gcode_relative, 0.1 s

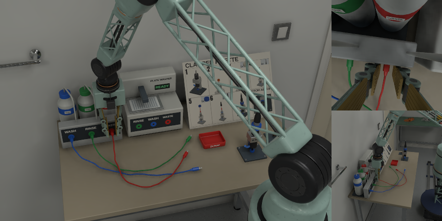R 469 -707 78, 0 -7 -100, -100 -1 0, 30. Camera 564 694 1230, -18 -78 -60, -97 23 0

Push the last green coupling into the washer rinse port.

G91 G1 X0.3 Y1.2 Z1.5
